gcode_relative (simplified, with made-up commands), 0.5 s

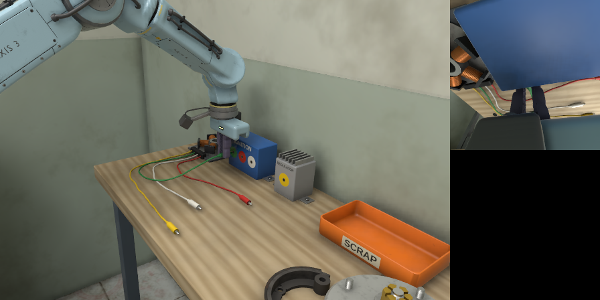R 690 131 898, 1 0 -100, 0 -100 0, 9. Camera 233 -535 1230, 53 76 -38, 82 -57 1

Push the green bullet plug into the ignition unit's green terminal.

G91 G1 X16.8 Y0.4 Z-0.4 A0.0 B0.0 C0.0 S0.0
